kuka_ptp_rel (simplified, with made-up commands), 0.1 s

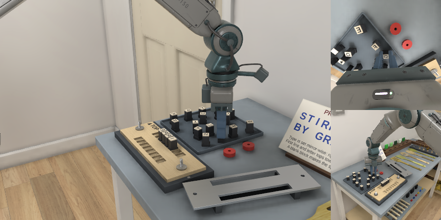R joints -7 54 -12 80 13 48 20, 668 3 32, 0 0 -100, -47 -88 0, 14. Torso joints 481. Base. Camera 283 -721 440, 30 87 -39, 94 -34 -5

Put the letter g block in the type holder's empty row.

PTP_REL {A1 -0.08, A2 -0.82, A3 -0.12, A4 0.09, A5 -0.15, A6 0.71, A7 0.09}
GRIP(0.4)
